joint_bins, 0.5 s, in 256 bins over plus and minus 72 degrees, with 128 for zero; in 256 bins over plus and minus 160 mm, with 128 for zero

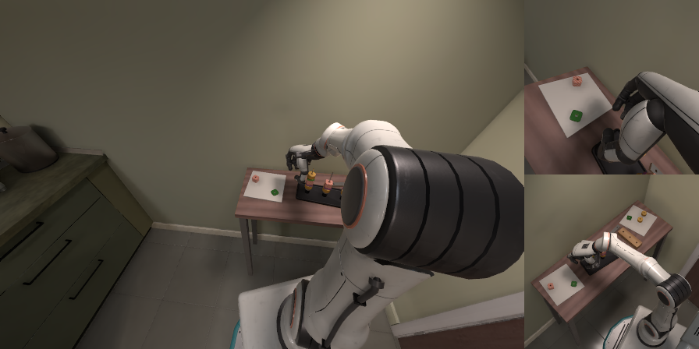R joints 26 -1 120 27 45 -68, 555 -121 138, -2 11 -99, 100 10 0, 25, tips 24 34 154, 24 100 156, 9 62 105, -14 57 93, -30 56 84. Torso joints 491. Base. Camera 22 139 683, 71 -15 -69, -21 -98 0

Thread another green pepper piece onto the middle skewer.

115 142 134 153 111 104 47 128 128 128 128 128 128 128 128 128 128 128 128 128 128 128 128 128 128 128
